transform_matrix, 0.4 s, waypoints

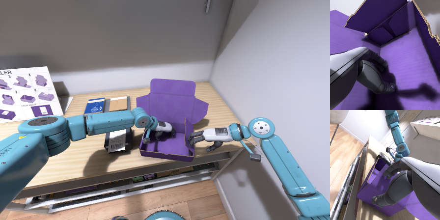R 385 -148 920, 4 34 -94, 18 92 34, 66, tips 15 6 124, 21 86 125, 4 88 125. L 489 1 817, 0 0 -100, -35 94 0, 49, tips 14 -15 124, 21 -79 125, 4 -79 125. Base. Head 0 46. Camera 137 -1 1397, 70 0 -72, 0 -100 0
right matrix: -0.984 0.176 0.037 0.385 0.178 0.924 0.338 -0.148 0.025 0.339 -0.941 0.920; gripper: 0.066; thumb: 0.015 0.006 0.124; index: 0.021 0.086 0.125; middle: 0.004 0.088 0.125
left matrix: -0.936 -0.352 0.004 0.489 -0.352 0.936 0.000 0.001 -0.004 -0.001 -1.000 0.817; gripper: 0.049; thumb: 0.014 -0.015 0.124; index: 0.021 -0.079 0.125; middle: 0.004 -0.079 0.125
base: 0.000 0.000 0.000
head: 0.000 0.802

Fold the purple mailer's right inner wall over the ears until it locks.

right matrix: -0.984 0.176 0.030 0.390 0.178 0.953 0.244 -0.117 0.015 0.246 -0.969 0.870; index: 0.021 0.087 0.125; middle: 0.004 0.087 0.125
left matrix: -0.936 -0.352 0.004 0.487 -0.352 0.936 0.000 0.003 -0.004 -0.001 -1.000 0.809; gripper: 0.050; thumb: 0.017 -0.014 0.125
